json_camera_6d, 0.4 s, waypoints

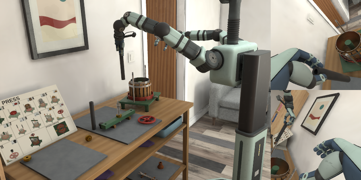R 189 -326 1846, -42 88 -24, -85 -47 -25, 60, tips 12 3 105, 17 75 105, 4 75 106, -10 76 102. L -85 -222 1532, 5 96 28, 15 27 -95, 14, tips 13 -24 104, 20 -49 105, 4 -52 105, -8 -36 47. Base. Camera 643, -5 -95 -30
{"right": {"position": [0.189, -0.326, 1.846], "rotation": [0.332, -0.097, -0.938, -0.845, -0.472, -0.250], "gripper": 0.060, "thumb": [0.012, 0.003, 0.105], "index": [0.017, 0.075, 0.105], "middle": [0.004, 0.075, 0.106], "ring": [-0.010, 0.076, 0.102]}, "left": {"position": [-0.085, -0.222, 1.532], "rotation": [0.987, -0.089, 0.135, 0.154, 0.269, -0.951], "gripper": 0.014, "thumb": [0.013, -0.024, 0.104], "index": [0.020, -0.049, 0.105], "middle": [0.004, -0.052, 0.105], "ring": [-0.008, -0.036, 0.047]}, "base": [0.000, 0.000, 0.000]}

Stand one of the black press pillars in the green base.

{"right": {"position": [0.189, -0.326, 1.847], "rotation": [0.331, -0.099, -0.938, -0.846, -0.472, -0.249], "gripper": 0.060, "thumb": [0.012, 0.003, 0.105], "index": [0.017, 0.075, 0.105], "middle": [0.004, 0.075, 0.106], "ring": [-0.010, 0.076, 0.102]}, "left": {"position": [-0.067, -0.303, 1.555], "rotation": [0.987, -0.083, 0.139, 0.156, 0.274, -0.949], "gripper": 0.000, "thumb": [0.015, -0.041, 0.098], "index": [0.019, -0.041, 0.102], "middle": [0.004, -0.043, 0.101], "ring": [-0.008, -0.035, 0.048]}, "base": [0.000, 0.000, 0.000]}
